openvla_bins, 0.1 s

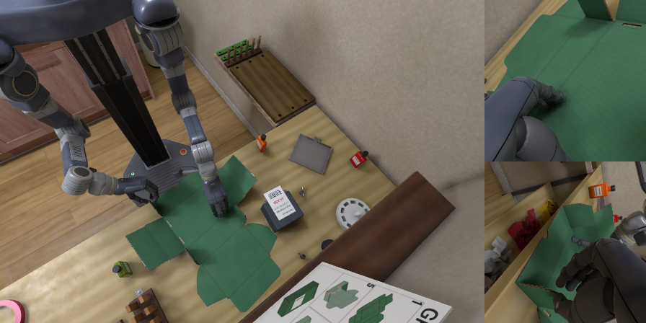R -345 139 878, 32 74 59, 75 -58 33, 8, tips 16 38 122, 21 59 124, 4 63 124, -13 65 122, -28 67 109. L -119 161 955, -6 45 89, -38 -84 40, 96, tips 14 13 122, 20 -101 126, 4 -109 124, -12 -104 122, -28 -102 104. Base. Camera 953, 7 -42 -90

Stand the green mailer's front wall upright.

130 131 130 128 128 128 54 128 128 128 128 128 128 128 128 128 128 128 128 128 128 128 128 128 128 128 128 128 233 128 129 128 128 127 128 128 128 128 128 128 128 128 128 128 128 128 128
